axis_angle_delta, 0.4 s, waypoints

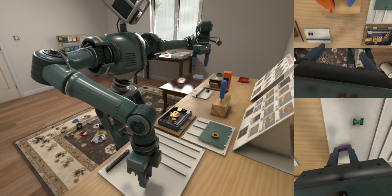R 495 -415 47, 0 0 -100, -22 98 0, 29. L 401 237 246, -1 0 -100, -22 -98 0, 110. Base. Camera 699 -649 454, -57 71 -42, 79 61 -3

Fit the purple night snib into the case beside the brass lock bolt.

right position: -2.9 6.9 2.7; rotation: 0.02 0.16 -0.99 1.8; gripper: 0.0
left position: 0.0 0.0 0.0
base: 0.0 0.0 0.0
